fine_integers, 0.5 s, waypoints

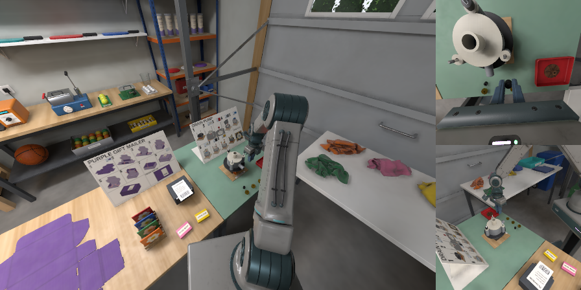R 560 -175 149, 0 0 -100, 47 -88 0, 15. Base. Camera 5 135 822, 72 -13 -68, -18 -98 0
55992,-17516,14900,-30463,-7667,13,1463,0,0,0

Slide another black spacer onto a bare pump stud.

61440,-14457,18100,-30485,-7660,114,0,8,-1,0
